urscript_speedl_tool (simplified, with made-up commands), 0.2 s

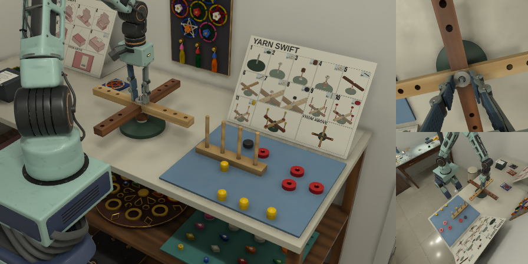R -188 709 1339, 1 100 1, -85 0 53, 33. Base. Camera 1610, 0 54 84, 100 0 0

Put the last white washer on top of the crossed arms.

speedl(in_tool([0.000, 0.000, 0.000, 0.00, 0.00, 0.00]), a=5)
rq_move(203)
set_base([0.000, 0.000, 0.00])
